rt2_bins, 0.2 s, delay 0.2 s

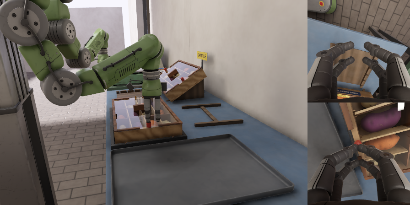R 361 -126 99, 0 1 -100, 36 93 1, 0, tips 19 -7 147, 18 4 145, -18 7 146, -18 -4 146. L 275 540 142, 0 0 -100, -12 99 0, 19, tips 19 17 146, 18 -17 146, -18 -17 146, -18 16 147. Base. Camera 129 -829 398, 30 90 -31, 94 -33 -4

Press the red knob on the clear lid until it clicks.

0 128 128 124 128 128 128 255 128 122 132 128 137 135 128 137 135 128 119 136 128 128 128 128 128 128 217 128 128 128 128 128 128 128 128 128 128 128 128 128 128 128
